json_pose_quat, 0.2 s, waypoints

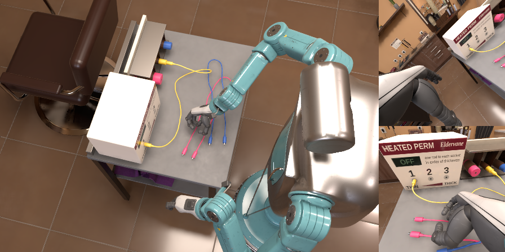R 437 -82 60, 5 64 -76, 86 -42 -30, 13, tips 17 27 106, 17 66 108, 7 43 74. L 377 242 229, -2 0 -100, -100 0 2, 96, tips 15 12 123, 21 -106 124, 4 -106 125. Base. Camera 256 496 1655, 12 -35 -93, -97 -24 -4
{"right": {"position": [0.437, -0.082, 0.060], "rotation": [0.287, -0.821, -0.456, -0.188], "gripper": 0.013, "thumb": [0.017, 0.027, 0.106], "index": [0.017, 0.066, 0.108], "middle": [0.007, 0.043, 0.074]}, "left": {"position": [0.377, 0.242, 0.229], "rotation": [0.007, 0.707, -0.707, -0.009], "gripper": 0.096, "thumb": [0.015, 0.012, 0.123], "index": [0.021, -0.106, 0.124], "middle": [0.004, -0.106, 0.125]}, "base": [0.000, 0.000, 0.000]}

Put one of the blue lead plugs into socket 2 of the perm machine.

{"right": {"position": [0.377, -0.112, 0.056], "rotation": [0.231, -0.715, -0.637, -0.170], "middle": [0.007, 0.044, 0.074]}, "left": {"position": [0.377, 0.242, 0.230]}, "base": [0.000, -0.001, 0.000]}
